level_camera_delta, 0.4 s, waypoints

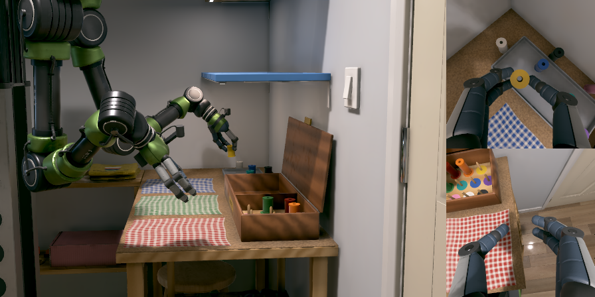R -82 265 1226, 61 79 0, 0 1 -100, 38, tips 0 -29 146, 12 27 146, -12 27 147. L 25 291 2117, 42 82 40, 69 0 -72, 21, tips 0 19 145, 12 -19 147, -12 -18 147. Base. Camera 410, 0 14 99, 100 1 0

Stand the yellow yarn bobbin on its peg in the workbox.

R500500500500500500501t500500500i500501500m500500500 L551496323503517497485t500489496i500509497m500509497 B500500500
